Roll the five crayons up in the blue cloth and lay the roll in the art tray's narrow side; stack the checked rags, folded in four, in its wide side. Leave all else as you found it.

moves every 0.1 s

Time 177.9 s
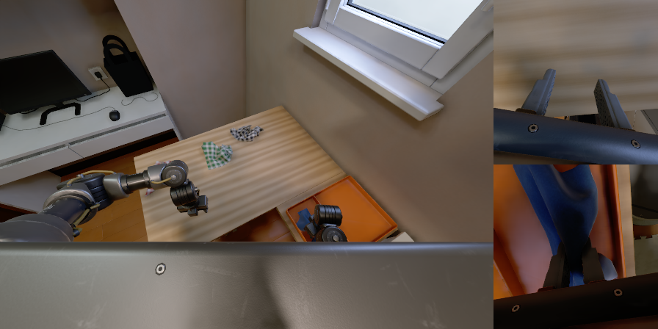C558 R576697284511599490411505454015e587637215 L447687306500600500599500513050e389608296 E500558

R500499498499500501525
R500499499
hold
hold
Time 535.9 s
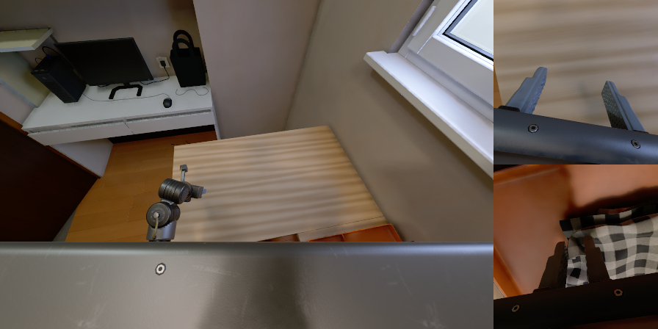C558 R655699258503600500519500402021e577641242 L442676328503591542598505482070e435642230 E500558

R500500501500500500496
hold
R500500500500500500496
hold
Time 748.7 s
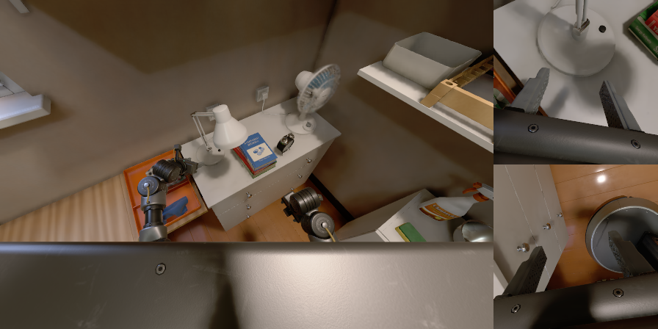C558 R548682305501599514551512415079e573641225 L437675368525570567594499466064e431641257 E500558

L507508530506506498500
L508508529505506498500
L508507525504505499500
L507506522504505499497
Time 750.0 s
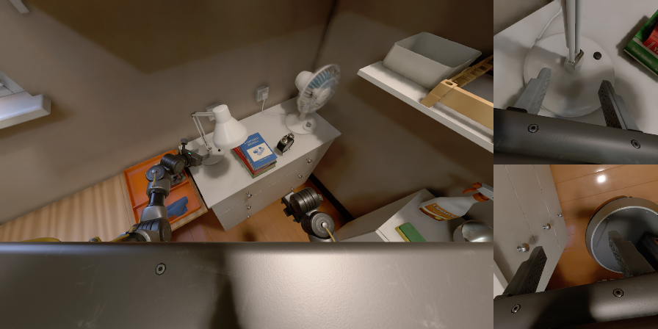C558 R548682305501599514551512415079e573641225 L442681384536562570589500455061e426636272 E500558

L505508511500500500497
L506511513
L506513515
L507513515
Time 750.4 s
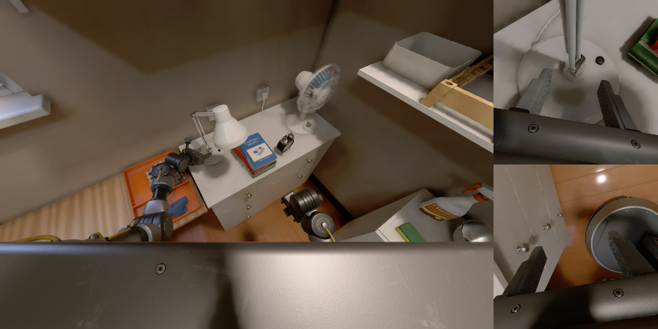C558 R548682305501599514551512415079e573641225 L444685389536562570589500455058e427634277 E500558

L507513515
L506511513
L506510512
L504508508500500500497
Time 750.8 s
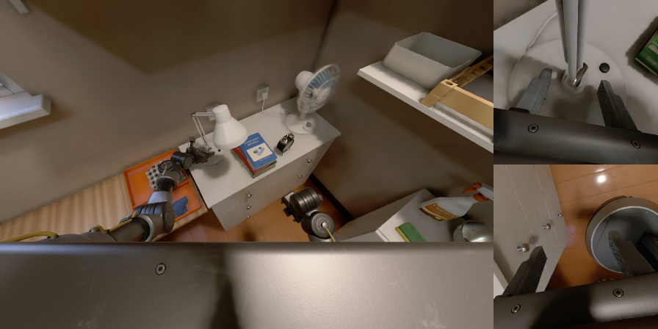C558 R548682305501599514551512415079e573641225 L447690395536562570589500455058e428630285 E500558

L503505506500500500497
hold
hold
hold
hold
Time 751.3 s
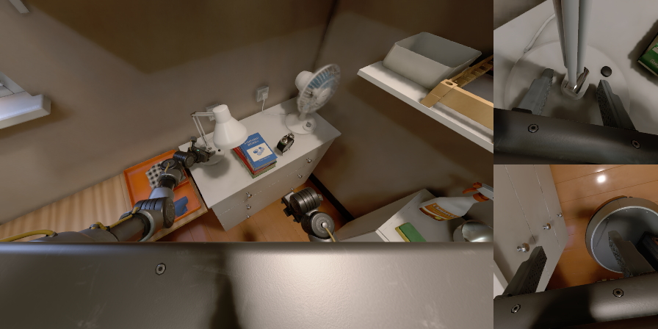C558 R548682305501599514551512415079e573641225 L447691396536562570589500455055e428629287 E500558

hold
L500500500500500500495
hold
hold
hold
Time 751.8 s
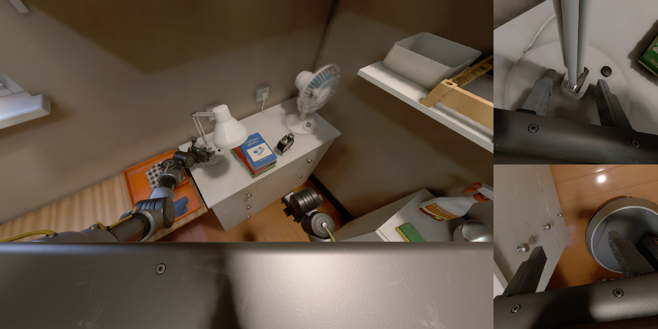C558 R548682305501599514551512415079e573641225 L447691396536562570589500455050e428629287 E500558

L500500500500500500494
hold
hold
hold
L500500500500500500494
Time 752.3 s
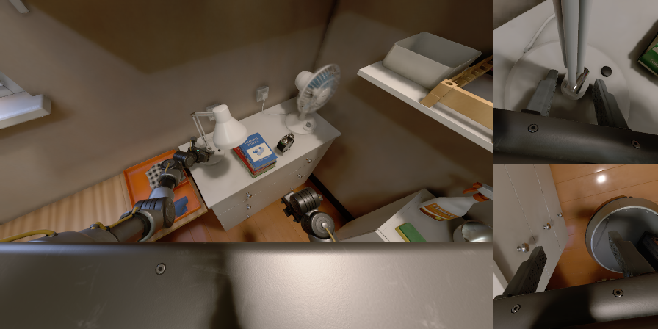C558 R548682305501599514551512415079e573641225 L447691396536562570589500455044e428629287 E500558

hold
hold
hold
L500500500500500500494
hold
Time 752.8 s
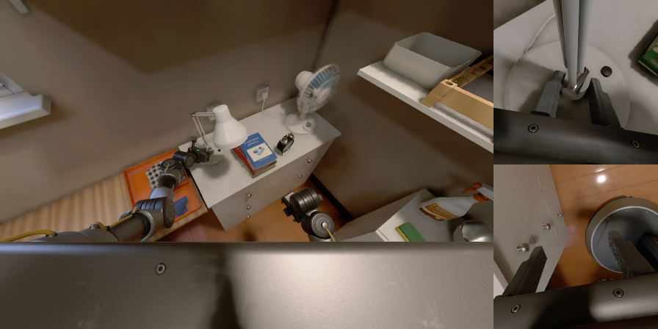C558 R548682305501599514551512415079e573641225 L447691396536562570589500455032e428629287 E500558

hold
hold
L500500499500500500493
hold
hold
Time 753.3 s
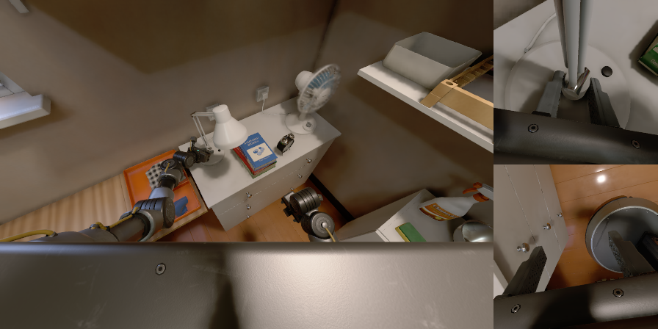C558 R548682305501599514551512415079e573641225 L447691396536562570589500455031e428629287 E500558

hold
L500500499500500500493
L500500499500500500504
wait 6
L500500499500501500500
L500500499500502500500
L499500499500503500500
L498500499500504500500
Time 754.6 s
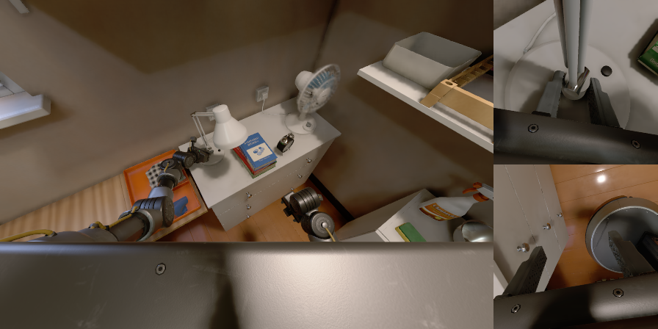C558 R548682305501599514551512415079e573641225 L447691396537561570588500453031e427629288 E500558

L497500500500504500500
L496499500500504501500
L495500500500504501500
L494499500500504501500
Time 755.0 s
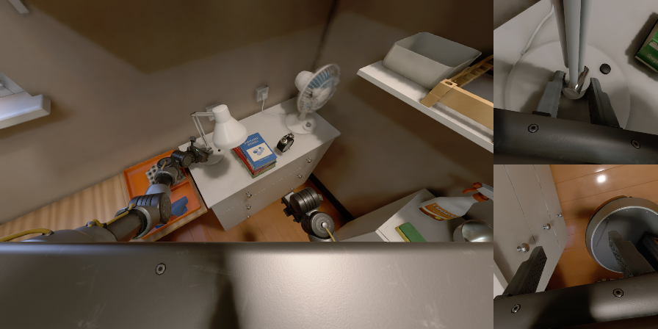C558 R548682305500599514551512415079e573641225 L447691396541561568586500448031e425627290 E500558

L493499501500504501500
L493499501500504501500
L492500501500504501500
L491500502500503501500
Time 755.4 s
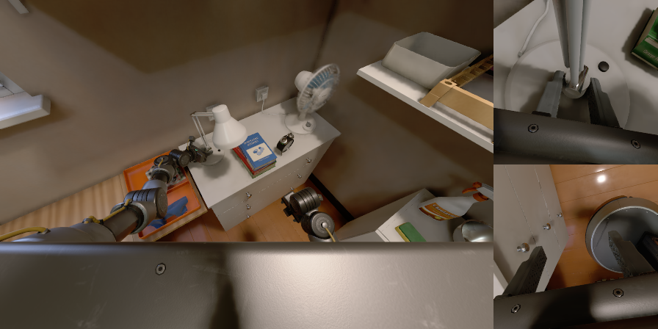C558 R548682305500599514551512415079e573641225 L446691396546561565582499443031e422624294 E500558

L490500502500503501500
L489500502500503501500
L488500502500504502500
L488500503501503502500
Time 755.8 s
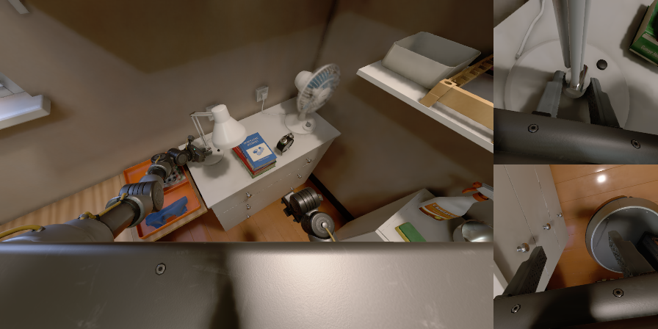C558 R547682305500599514551512415079e573641225 L446691396550561562579499438031e419620298 E500558

L489500503501503501500
L490500503500502501500
L490500503500502502500
hold
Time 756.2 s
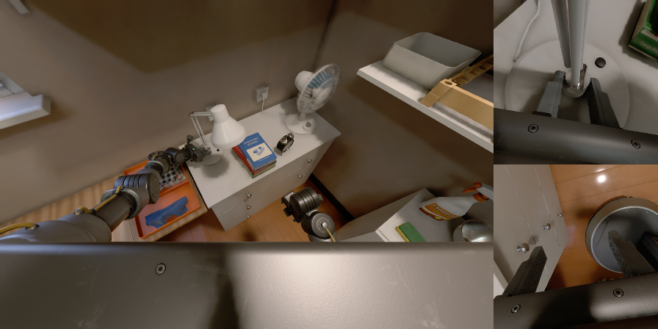C558 R548682305500599514551512415079e573641225 L445691396553561559575499434030e417616303 E500558

hold
L492500502501500501500
hold
hold
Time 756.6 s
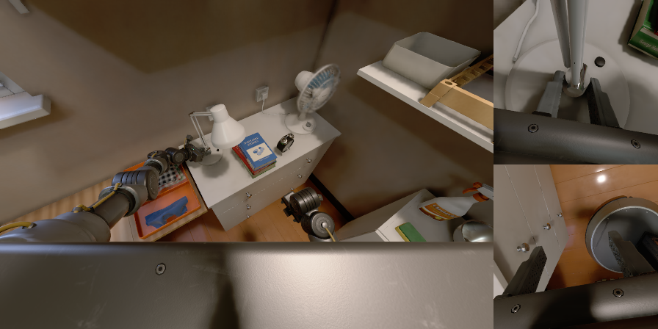C558 R548682305500599514551512415079e573641225 L444691396553561559575499433030e416614304 E500558

hold
R498498506503497500497
R496497514507494500500
R494494525510491500496
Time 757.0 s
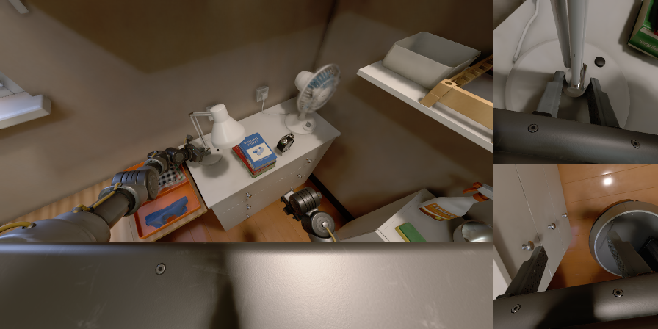C558 R547681308500598520556517419072e574641226 L444691396553561559575499433030e416614304 E500558

R493492533511490500500
R490489540512489500496
R488487545513488501500
R487486547514487501496
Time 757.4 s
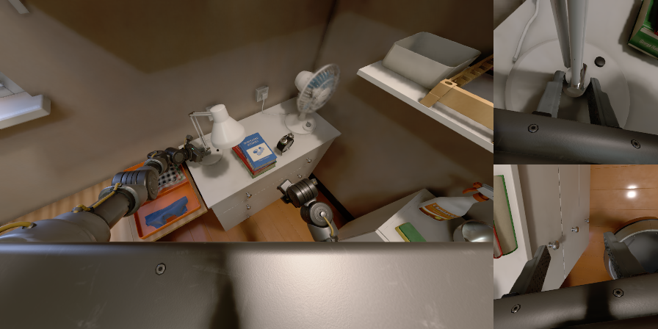C558 R544677323495594534566528431068e574642234 L444691396553561559575499433030e416614304 E500558

R485485546515487501500
R485485543514488500495
R484485539513488500500
R484485533512488500496e498499518
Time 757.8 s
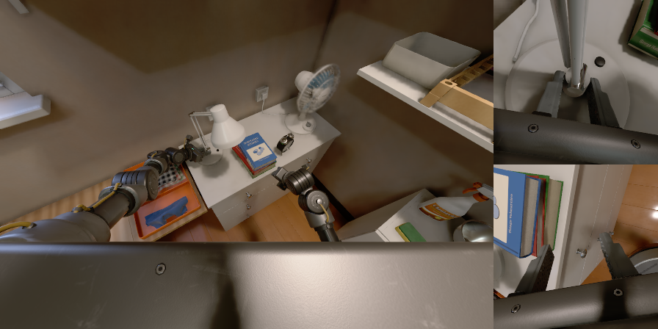C558 R537671342486585551578541452055e572642243 L444691396553561559575499433030e416614304 E500558

R483485528511488501500e492499515
R483484526510488501497
R483483526510488501500
R483483525510488501496
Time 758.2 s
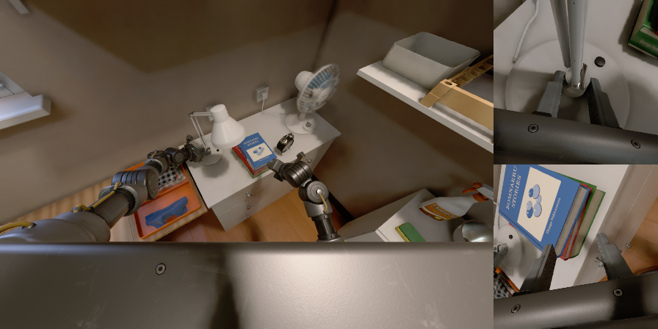C558 R531664353476576560584547473048e569642250 L444691396553561559575499433030e416614305 E500558

R483482524510488501500
R485482522509489501496
R485481521509489501500
R485481519509488501496
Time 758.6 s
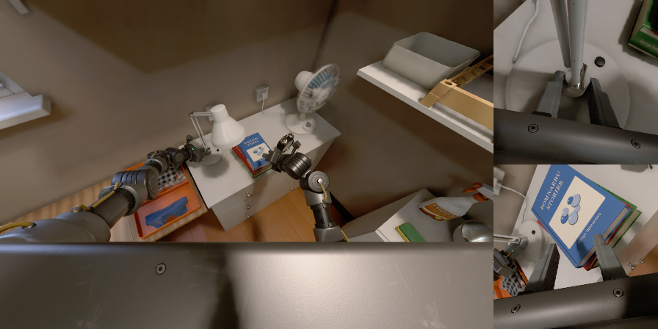C558 R525657362465568564586551493040e566641257 L444691396553561559575499433030e416614305 E500558

R486482517509488501500
R487482516509488502496
R487482514508488502500
R486482513507488501496
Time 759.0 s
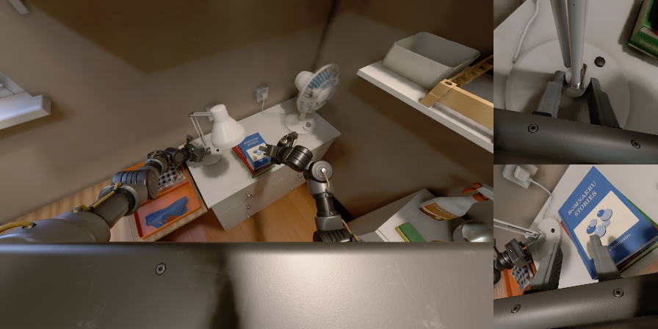C558 R520651368454560565585552512036e567639265 L444691396553561559575499433030e416614305 E500558

R485482512506488501500
R484481511506488501496
R485481509506488501500
R486482507506488501496
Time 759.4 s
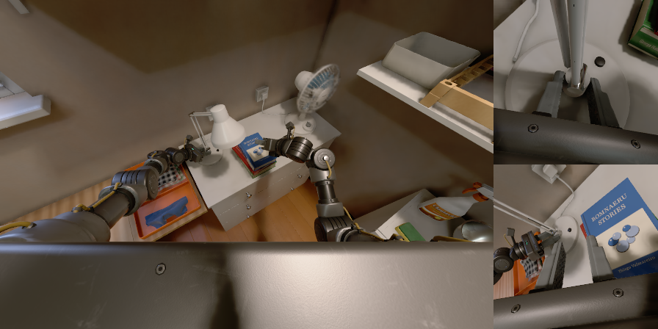C558 R514643372443554562580551530028e569635274 L444691396553561559575499433030e416614305 E500558

R487482506507488501500
R489483504507488501496
R490482502506488501500
R491481500505487502496
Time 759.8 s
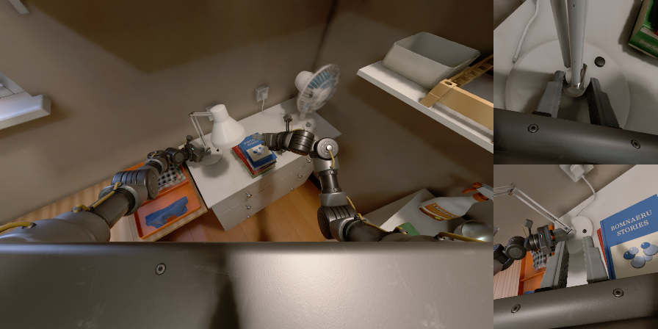C558 R510635374430547555572549550016e571632282 L444691396553561559575499433030e416614305 E500558

R492480498504487502500
R494478497504487502496e516486522
R493478497504487501500e522483523
R494477497504487501497e524480524
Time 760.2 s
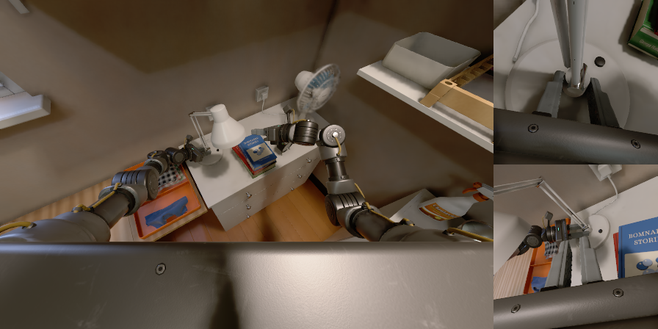C558 R507626373420542544560547565008e578626290 L444691396553561559574499433030e416614304 E500558

R494478497503487502500e522479522
R495481497503488502500e520480520
R495483497503489502497e518481518
R496487497503490501500e515484515
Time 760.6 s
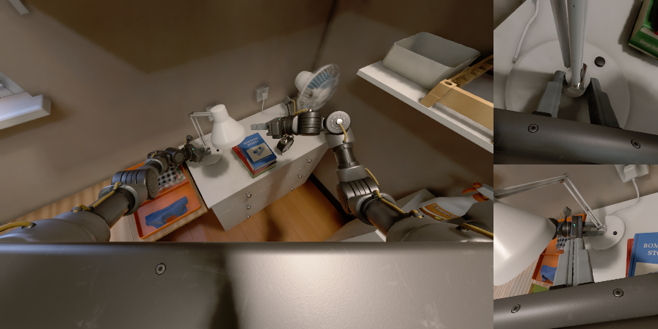C558 R506618371413538532548545576000e586618298 L444691396553561559574499433030e416614305 E500558

R497491498502492501500e511487512
R498496499501495501500
hold
hold
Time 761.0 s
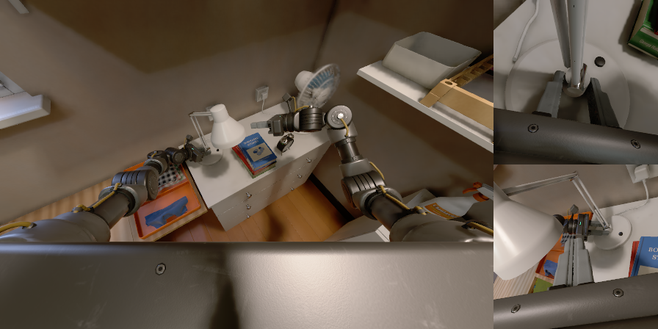C558 R505617371411537527542544579000e589615302 L444691396553561559574499433030e416614304 E500558

hold
hold
hold
R497500500
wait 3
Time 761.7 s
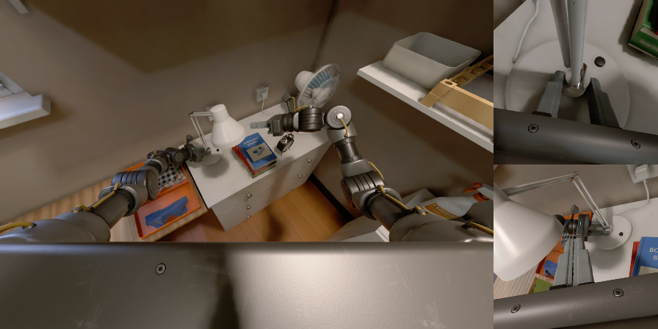C558 R505617371411537527542544579000e588615302 L444691396553561559574499433030e416614304 E500558

R496499499
R494498497e503497501
R490497495e504497501
R489495494e503498501
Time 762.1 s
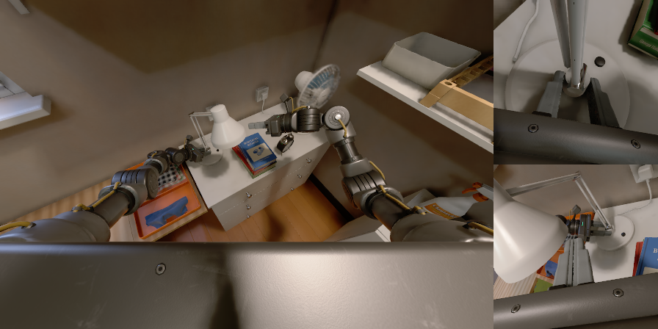C558 R503616370411537527543544579000e589614302 L444691396553561559574499433030e416614305 E500558

R488496492
R488496493
R489498493
R491499494
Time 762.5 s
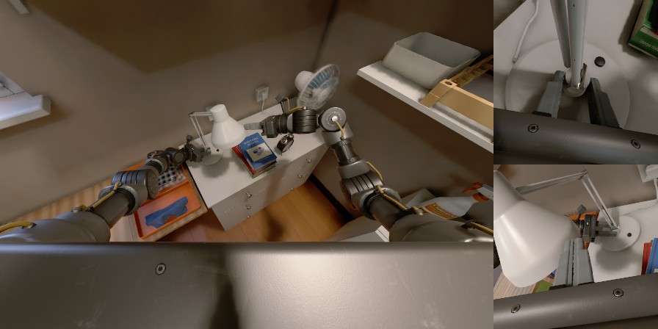C558 R499614367411537527543544579000e588615302 L444691396553561559574499433030e416614305 E500558

R492500494
R491501493500500499500 L493500503
R490502492
R489502492500501500500
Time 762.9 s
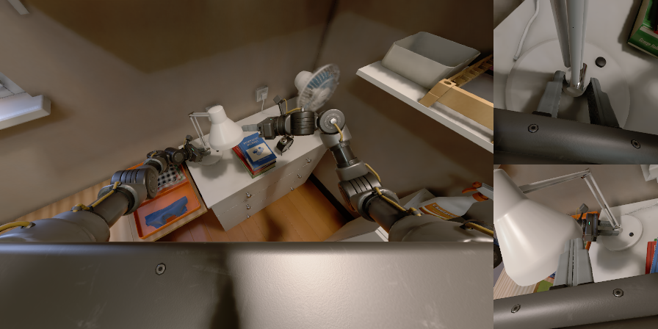C558 R497614365411537528543544579000e587616301 L444691396553561558574499433030e415613305 E500558

R489503493 L494500504500498501504
R489503493
R489503494500500499500
R489503494500501499500
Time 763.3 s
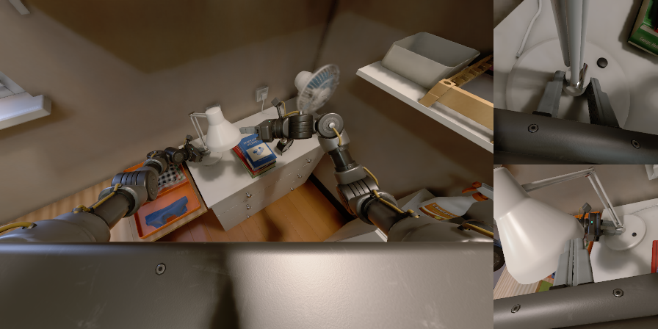C558 R494614362412537529544544578000e586618299 L443691396553562558574500433030e415615305 E500558

R490504495
R490504496
R490504497
R491504498499501500500
